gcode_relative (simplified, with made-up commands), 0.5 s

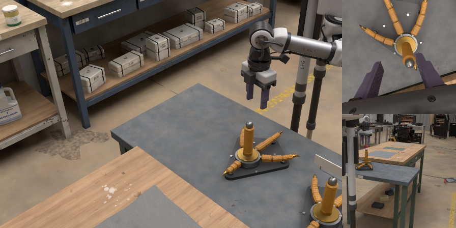R 710 -115 1097, 0 0 -100, 42 91 0, 56. Base. Camera 1787 334 1875, -66 -48 -58, -56 83 -6

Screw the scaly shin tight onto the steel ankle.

G91 G1 X-40.5 Y-0.1 Z8.4
